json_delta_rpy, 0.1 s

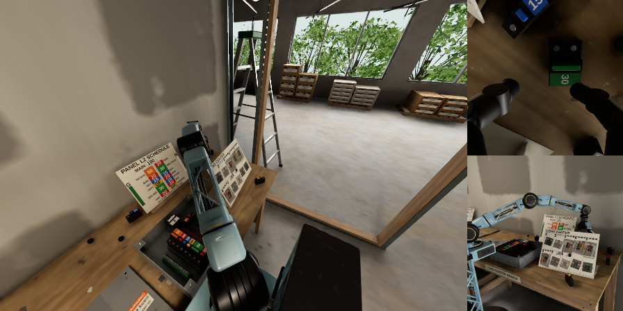R 766 -580 109, -1 0 -100, 66 -75 -1, 63, tips 0 -44 175, 30 125 157, 0 42 178, -30 125 157. Base. Camera -13 128 836, 44 -70 -56, -84 -54 0

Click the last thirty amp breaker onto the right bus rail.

{"arm": {"position": {"x": 3.2, "y": -7.1, "z": -4.0}, "rotation": {"roll": 0.1, "pitch": 0.3, "yaw": 0.9}, "grip": 0.42}}
